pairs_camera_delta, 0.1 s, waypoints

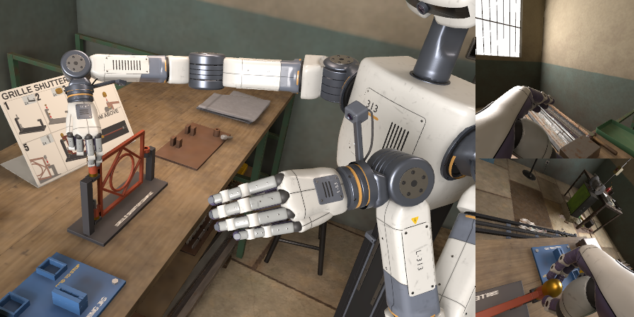R -362 -3 1033, -13 85 51, 40 51 -76, 23, tips 15 29 125, 24 67 126, 6 67 126, -10 40 66, -22 39 59. L 3 60 570, -85 28 44, 47 5 88, 96, tips 15 12 123, 21 -106 124, 4 -106 125, -13 -107 122, -28 -104 102. Camera 811, 14 -85 -51

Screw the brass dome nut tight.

R: position x=-1 y=+0 z=+0 rotation rx=-0.7 ry=+6.5 rz=+4.3 grip=-16 thumb thumb_x=+1 thumb_y=+8 thumb_z=-2 index index_x=-1 index_y=-5 index_z=-1 middle middle_x=+0 middle_y=-6 middle_z=-2 ring ring_x=+0 ring_y=+0 ring_z=-5 little little_x=+1 little_y=+0 little_z=-4 | L: position x=+0 y=+0 z=+0
